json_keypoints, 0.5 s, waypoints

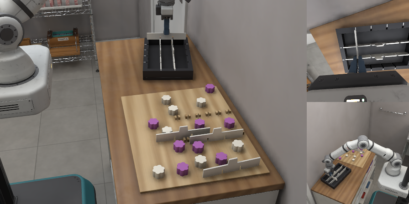R 647 290 105, 0 1 -100, -20 -98 -1, 3. Base. Camera 325 -1080 723, 15 80 -57, 98 -19 -1
{"arm": {"points": [646.7, 289.4, 224.7, 649.0, 301.5, 104.8, 644.4, 278.7, 104.7]}, "base": [0.0, 0.0, 0.000]}

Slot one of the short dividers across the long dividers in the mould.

{"arm": {"points": [646.5, 290.7, 210.7, 648.8, 300.2, 90.7, 644.9, 280.6, 90.7]}, "base": [0.2, 0.0, 0.000]}
